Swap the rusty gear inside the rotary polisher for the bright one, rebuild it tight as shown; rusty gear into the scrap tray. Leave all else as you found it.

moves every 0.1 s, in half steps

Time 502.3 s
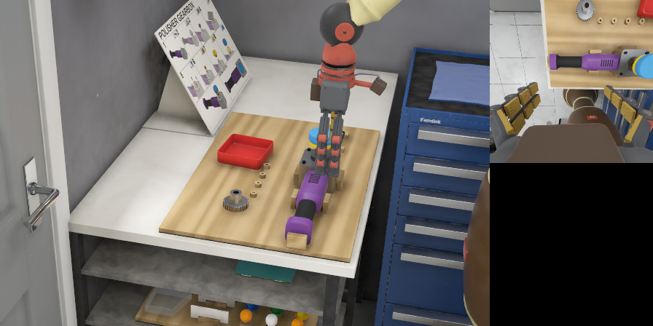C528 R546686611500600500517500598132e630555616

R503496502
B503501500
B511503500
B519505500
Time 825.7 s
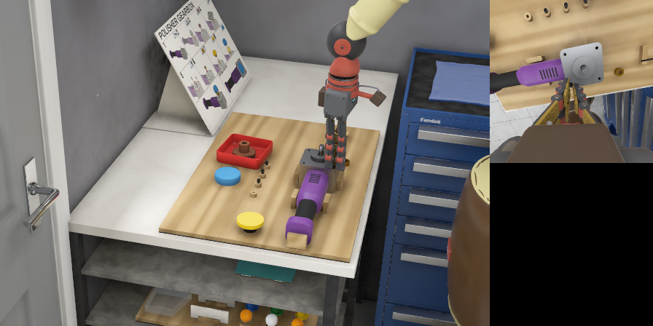C528 R554708650500600500547500588006e619560630

R498498496499620502500
R497498498500620500500
R496498500499620502500
R496498500499620502500
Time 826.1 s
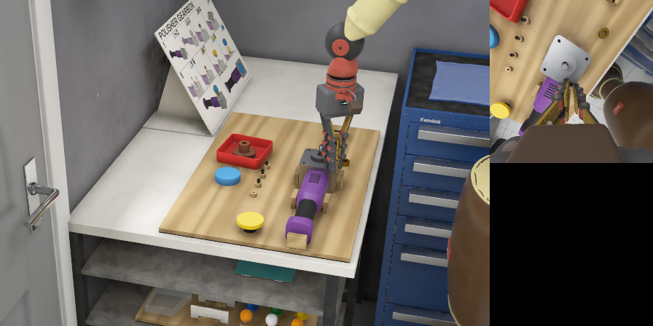C528 R553708649500600500597500524006e618560630

R496498502499620502500
R495498504500620500500
R495498504500620500500
R497498505502620501500
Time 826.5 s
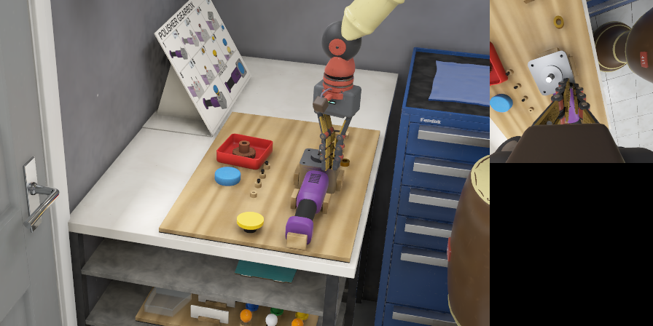C528 R551708649501600500583499444006e617560630

R497498508502620501500
R498498506502596501500
R500498504500552500500
hold
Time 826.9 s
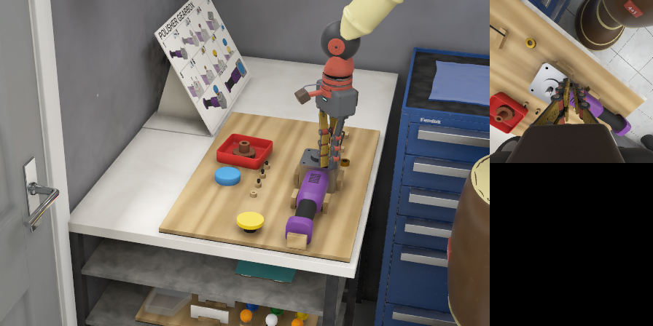C528 R551707650501600500542500409007e617561630

hold
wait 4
R502498501501500503510
R502498501501500503506
hold
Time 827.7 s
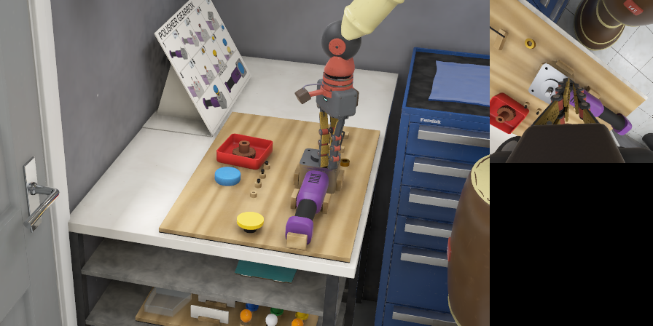C528 R551708650500600500542500409008e617560630

R502498501500498500500
hold
hold
R503492499
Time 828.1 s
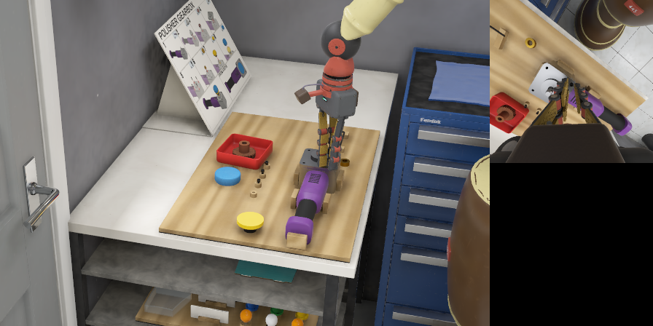C528 R550708650500600500542500409013e617560630

R503486499
R499472502500496500500
R493456503500488500500
R480446506500474500500
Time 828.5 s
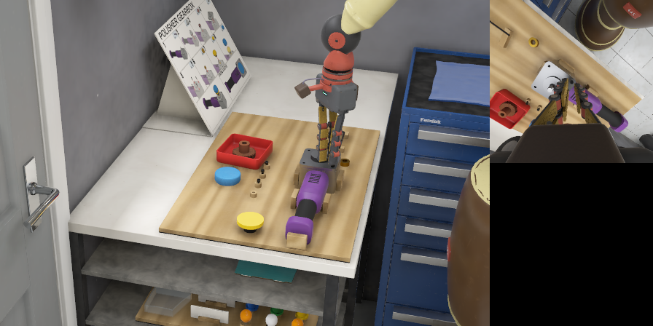C528 R550703650500600500545500411013e620559629

R465444506500458500500
R449456510500440500500
R433472512500422500500
R426496512498410499500
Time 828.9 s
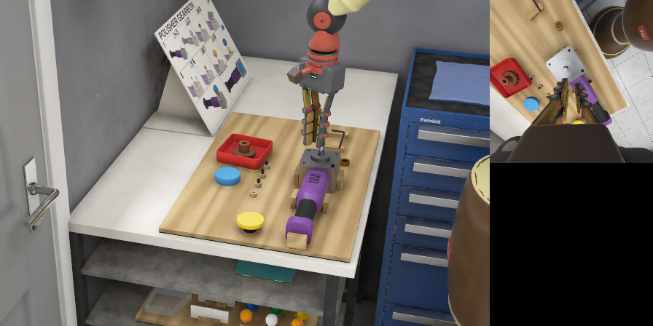C528 R540694652500600500576500435013e617559630

R420516513500404500500
R420534513500404500500
R420546513499404502500
R426556512499408502500
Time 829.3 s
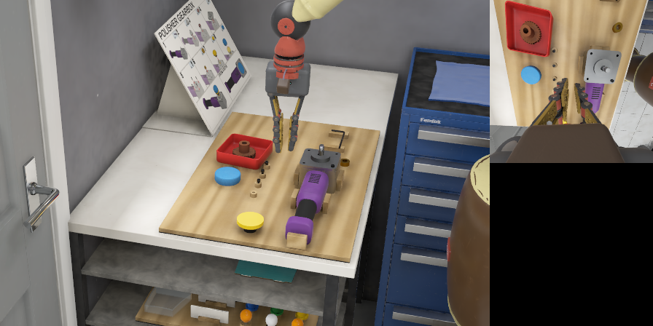C528 R523700654501600500600499497013e602567633

R434564510501416503500
R449564510501434503500
R464558508501452503500
R480542506501470503500
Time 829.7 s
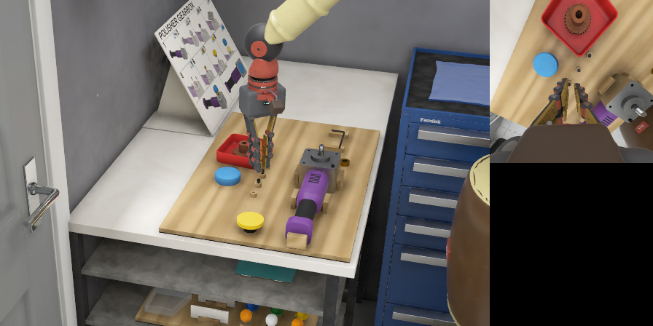C528 R511713656501600500590499544013e589577636

R492526502501486503500
R497510501
hold
hold
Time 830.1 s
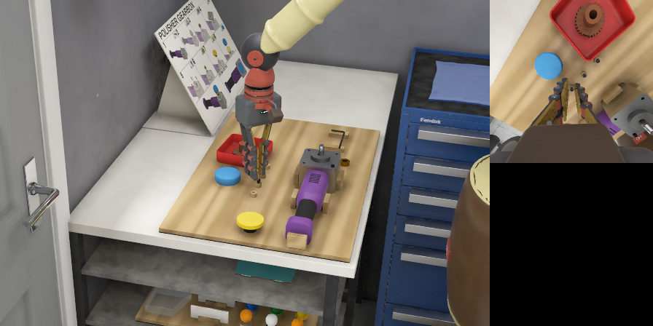C528 R510717656500600500587500550013e587580637

hold
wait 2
R506508499
R507520497500498500500
R507518497
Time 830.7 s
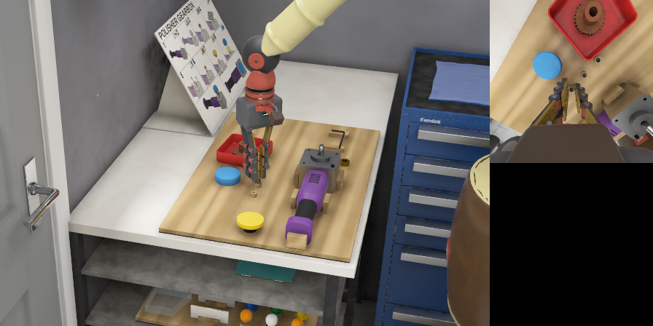C528 R511719656500600500587500550013e586581637

hold
hold
hold
hold
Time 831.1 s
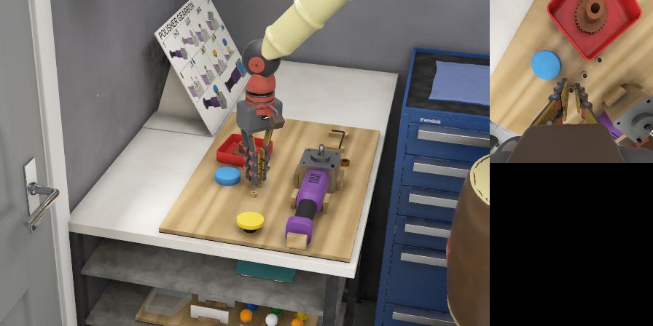C528 R511720656500600500586500550013e586581637

hold
R502498501499500502487
hold
R502496501
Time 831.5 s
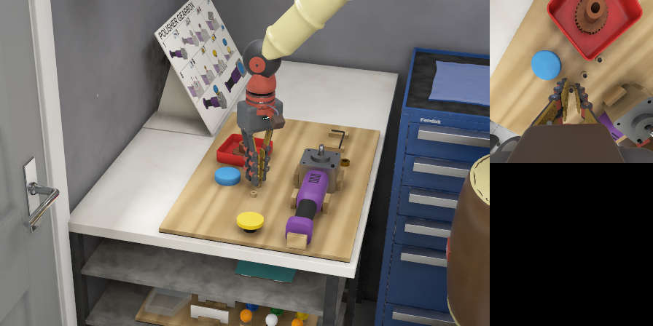C528 R511721656500600500586500550013e586581637

hold
hold
hold
hold
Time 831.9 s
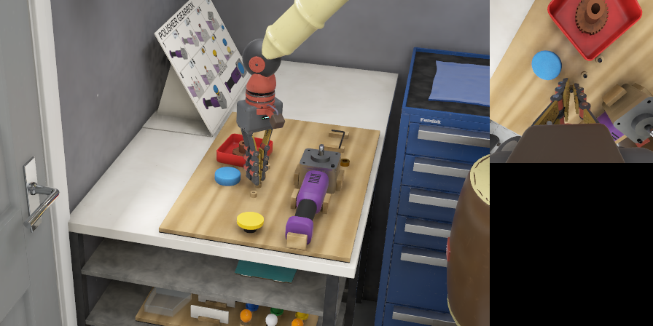C528 R510720656500600500586500550008e586581637

hold
hold
hold
hold
